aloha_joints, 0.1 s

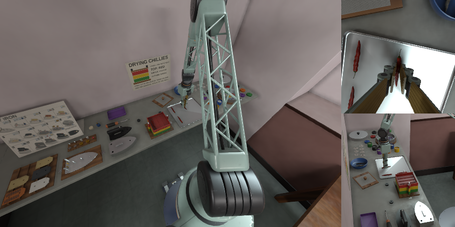R joints 26 53 106 0 21 -30, 714 -327 30, 0 0 -100, 7 -100 0, 11. Torso joints 252. Base. Head -28 49. Camera 49 174 838, 58 -31 -75, -47 -88 0
[0.446, 0.932, 1.843, 0.000, 0.367, -0.515, 0.06, 0.252, 0.000, 0.000, 0.000, -0.485, 0.850]

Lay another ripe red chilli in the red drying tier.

[0.446, 0.923, 1.847, 0.000, 0.372, -0.515, 0.05, 0.252, 0.000, 0.000, 0.000, -0.482, 0.848]
